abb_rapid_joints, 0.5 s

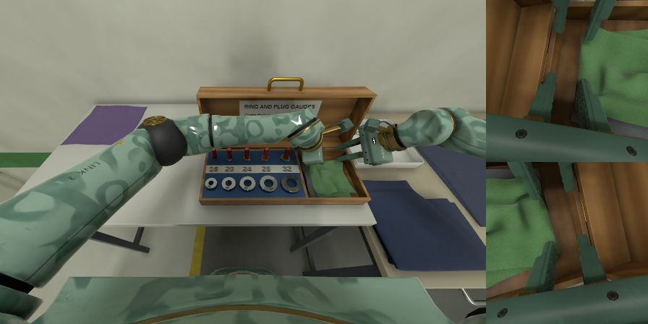R joints 89 78 -96 111 -97 53 -82, 479 -319 67, 33 44 -84, 93 -1 36, 26. L joints 82 -11 -90 73 -139 62 -25, 477 -243 68, 28 -55 -79, -93 3 -36, 26. Torso joints 313. Base. Head 0 54. Camera 149 0 479, 58 0 -81, 0 -100 0
T_ROB_R: MoveAbsJ [88.5,77.7,-96.1,110.6,-96.9,53.4,-81.7], vmax, fine, tool0;
T_ROB_R: g_MoveTo 25.9;
T_ROB_L: MoveAbsJ [82.0,-10.9,-90.2,72.8,-138.9,62.0,-25.0], vmax, fine, tool0;
T_ROB_L: g_MoveTo 26.3;
Set_torso [313.2];
Set_base [0.0,0.0,0.0];
Set_head [0.1,54.4];

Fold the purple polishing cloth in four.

T_ROB_R: MoveAbsJ [90.7,79.3,-94.8,112.7,-97.1,58.1,-81.7], vmax, fine, tool0;
T_ROB_L: MoveAbsJ [84.3,-10.4,-89.2,75.3,-137.7,64.7,-24.2], vmax, fine, tool0;
Set_base [0.0,-0.1,0.0];
